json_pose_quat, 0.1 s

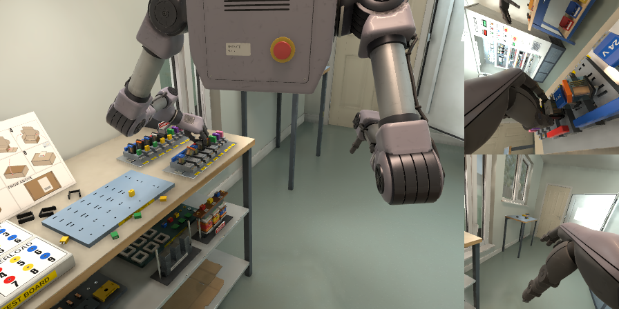R 316 -239 211, 45 38 -81, 89 -17 42, 96, tips 15 -12 123, 26 105 124, 5 106 125, -16 106 122, -40 102 103. L 462 355 80, 55 -9 -83, 3 100 -9, 21, tips 14 -17 126, 22 -63 127, 5 -43 114, -11 -40 67, -27 -38 60. Base. Camera -769 -149 655, 86 26 -44, 27 -96 -3
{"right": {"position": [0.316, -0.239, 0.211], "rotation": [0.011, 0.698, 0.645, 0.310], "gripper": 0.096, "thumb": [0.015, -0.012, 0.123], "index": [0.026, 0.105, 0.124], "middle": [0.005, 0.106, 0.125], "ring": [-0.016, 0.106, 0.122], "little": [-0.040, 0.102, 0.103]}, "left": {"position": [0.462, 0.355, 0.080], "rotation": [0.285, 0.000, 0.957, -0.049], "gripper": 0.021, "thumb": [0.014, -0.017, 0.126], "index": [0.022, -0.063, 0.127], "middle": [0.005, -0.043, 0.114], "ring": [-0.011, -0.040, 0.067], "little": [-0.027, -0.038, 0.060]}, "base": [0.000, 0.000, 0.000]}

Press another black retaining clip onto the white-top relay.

{"left": {"position": [0.462, 0.355, 0.079], "gripper": 0.006, "thumb": [0.016, -0.029, 0.125], "index": [0.021, -0.053, 0.124], "ring": [-0.011, -0.039, 0.066]}}
